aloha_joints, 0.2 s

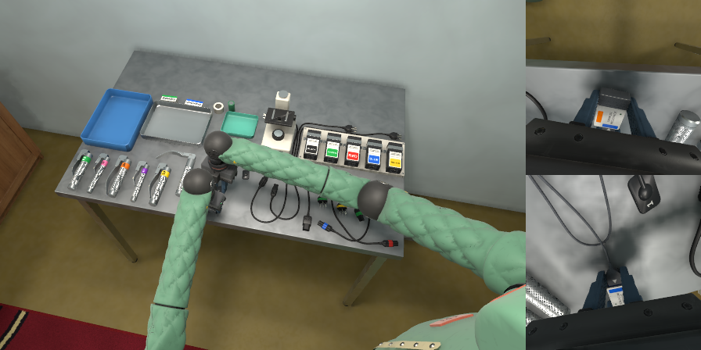R joints 50 1 -53 65 -133 97 97, 840 146 20, -10 12 -99, -75 -66 0, 23. L joints 32 31 -37 96 -135 94 168, 785 198 17, 11 -12 -99, 75 66 0, 44. Torso joints 768. Camera 168 310 1174, 48 -24 -85, -44 -90 0
[0.553, 0.535, -0.641, 1.684, -2.352, 1.647, 2.927, 0.40, 0.874, 0.010, -0.933, 1.134, -2.317, 1.694, 1.687, 0.21, 0.768]

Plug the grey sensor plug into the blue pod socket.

[0.556, 0.530, -0.643, 1.677, -2.355, 1.641, 2.927, 0.27, 0.877, 0.012, -0.929, 1.124, -2.305, 1.693, 1.673, 0.11, 0.767]
